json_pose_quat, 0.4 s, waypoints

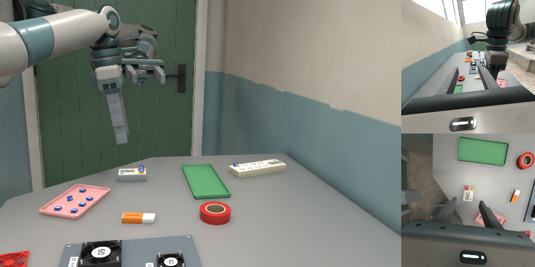R 539 104 116, 13 11 -99, 62 -79 -1, 69. L 544 201 245, 70 -70 -10, -71 -71 1, 60. Camera 1075 -509 332, -45 86 -25, 88 47 4
{"right": {"position": [0.539, 0.104, 0.116], "rotation": [0.031, -0.942, -0.324, -0.079], "gripper": 0.069}, "left": {"position": [0.544, 0.201, 0.245], "rotation": [0.258, 0.687, -0.282, 0.617], "gripper": 0.060}}

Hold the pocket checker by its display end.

{"done": true}
